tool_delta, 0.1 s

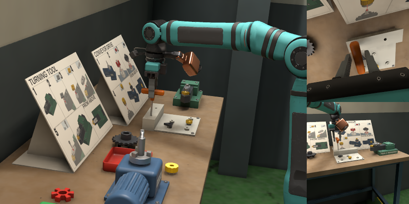R 33 511 1791, 1 100 0, 19 0 98, 35. Camera 643, 2 29 96, 100 -7 0

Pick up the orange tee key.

R500500519500500500497
